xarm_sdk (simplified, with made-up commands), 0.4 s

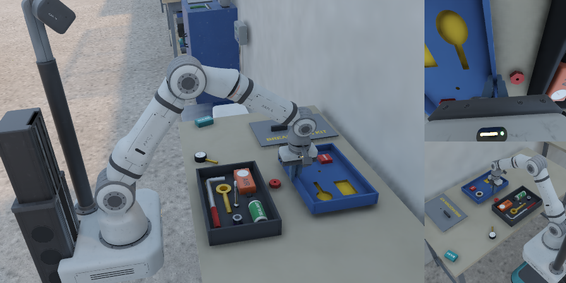R 626 47 48, -2 17 -99, -100 -3 1, 8. Base. Camera 255 -990 813, 9 86 -49, 99 -14 -7
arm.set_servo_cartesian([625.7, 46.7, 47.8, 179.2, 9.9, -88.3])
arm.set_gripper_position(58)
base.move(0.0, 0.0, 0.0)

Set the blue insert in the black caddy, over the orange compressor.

arm.set_servo_cartesian([618.3, 43.4, 95.2, 179.9, 10.2, -63.2])
arm.set_gripper_position(0)
